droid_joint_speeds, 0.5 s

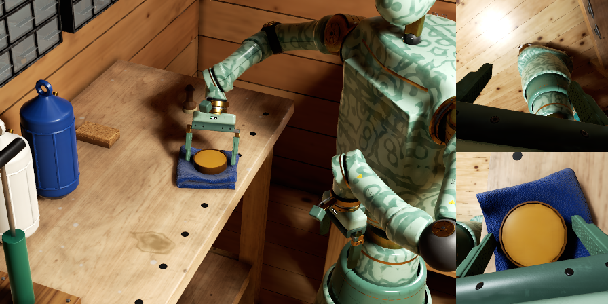R joints 21 67 -29 119 98 -70 -7, 419 -268 39, 27 48 -84, 87 -49 0, 110. L joints 83 49 -97 140 104 -104 125, 294 171 60, 0 0 -100, 0 -100 0, 110. Torso joints 352. Camera 1058 1177 1152, -35 -74 -57, -91 40 4

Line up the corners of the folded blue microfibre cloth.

[0.33, 0.20, -0.03, 0.18, 0.32, -0.40, 0.35, 0.00, 0.00, 0.00, 0.00, 0.00, 0.00, 0.00, 0.00, 0.00, 0.000]
